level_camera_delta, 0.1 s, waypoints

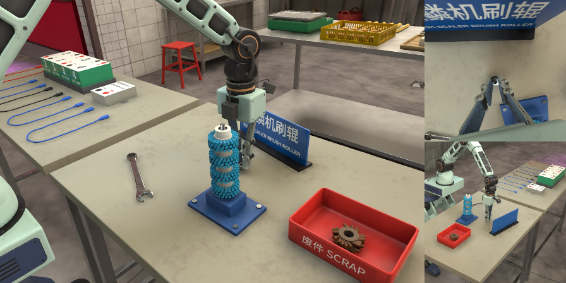R 49 435 675, 0 100 0, 74 0 -67, 16. Base. Camera 468, -3 49 87, 100 6 0

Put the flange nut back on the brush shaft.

R500486499500492500484 B500500500
